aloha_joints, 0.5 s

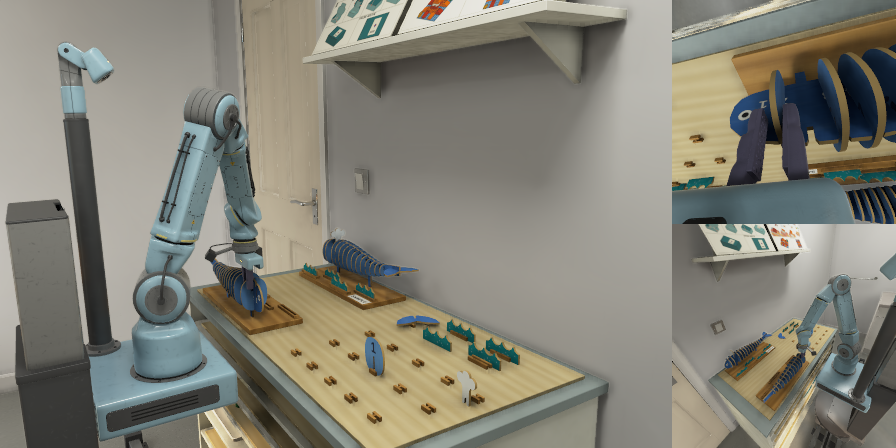R joints 16 16 55 141 -34 37 50, 313 161 931, 0 0 -100, 1 100 0, 16. Torso joints 483. Base. Camera -175 -1197 1362, 48 85 -19, 87 -50 -2
[0.272, 0.277, 0.954, 2.457, -0.596, 0.651, 0.871, 0.22, 0.483, 0.000, 0.000, 0.000]

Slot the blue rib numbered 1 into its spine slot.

[0.562, 0.048, 1.096, 2.370, -0.297, 0.867, 0.479, 0.22, 0.483, 0.000, 0.000, 0.000]
